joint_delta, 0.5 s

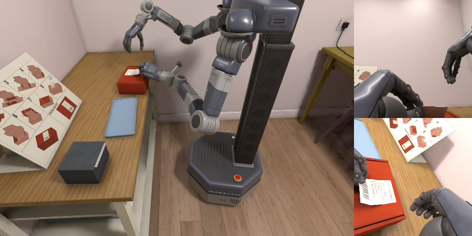R joints 31 69 -44 75 68 -88 -22, 593 -152 917, 2 2 -100, 64 77 3, 63, tips 15 8 124, 21 86 126, 4 85 126, -13 86 121, -27 89 109. L joints 49 29 -107 101 -77 -47 132, 521 -19 859, 77 -53 -34, -55 -31 -77, 0, tips 16 -41 123, 24 -51 126, 6 -51 125, -10 -43 56, -22 -42 51. Torso joints 450. Base. Camera 177 931 1310, 13 -77 -63, -99 -15 -2

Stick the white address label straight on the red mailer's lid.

R462496483482493505490499t500500500i500500500m500500500r500500500l500501500 L500500501500501500499501t501486495i498508497m499506497r500500500l501500501 B500500500
